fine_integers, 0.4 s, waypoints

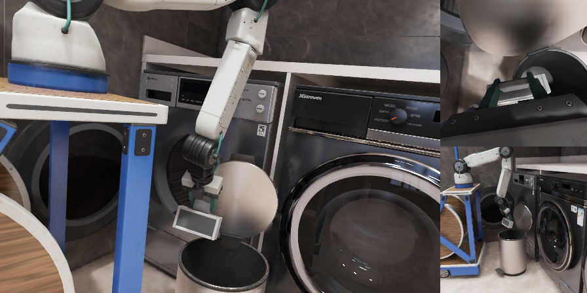R 646 -25 516, 40 31 -87, 53 -85 -6, 54. Camera 84 -670 859, 67 72 -17, 74 -66 13
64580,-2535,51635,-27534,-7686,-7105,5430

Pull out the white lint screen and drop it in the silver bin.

67989,-11872,48933,-27322,-9132,-7317,4436
